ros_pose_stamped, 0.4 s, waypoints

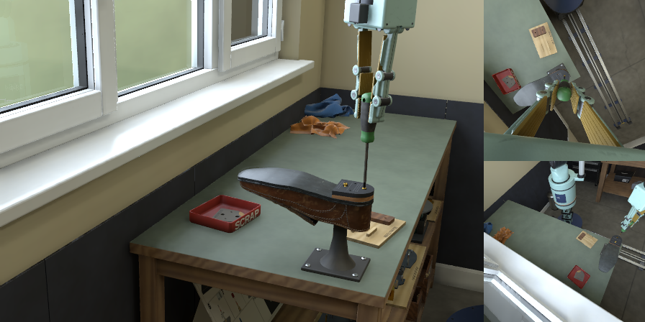R 594 603 1143, 1 0 -100, -60 80 0, 31. Base. Camera 692 1876 1429, 12 -94 -31, -99 -13 2
pose: {position: {x: 0.5936, y: 0.6033, z: 1.1429}, orientation: {x: -0.315, y: 0.949, z: 0.001, w: 0.005}}
gripper: {position: 0.0309}
base: {forward: 0.0000, left: 0.0000, turn_left: 0.000}

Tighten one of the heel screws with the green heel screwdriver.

pose: {position: {x: 0.5948, y: 0.6013, z: 1.1408}, orientation: {x: 0.009, y: 1.000, z: 0.001, w: 0.006}}
gripper: {position: 0.0001}
base: {forward: 0.0000, left: 0.0001, turn_left: 0.000}
